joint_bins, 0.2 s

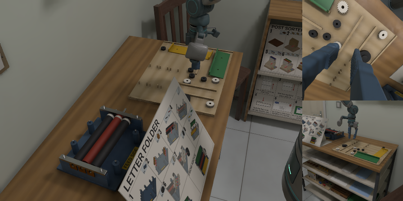R joints 28 44 91 3 48 -49, 561 -276 129, -2 5 -100, -32 95 6, 30. Torso joints 245. Base. Camera 345 720 816, 29 -70 -65, -93 -36 -3

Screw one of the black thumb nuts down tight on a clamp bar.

141 135 123 127 128 111 86 128 128 128 128
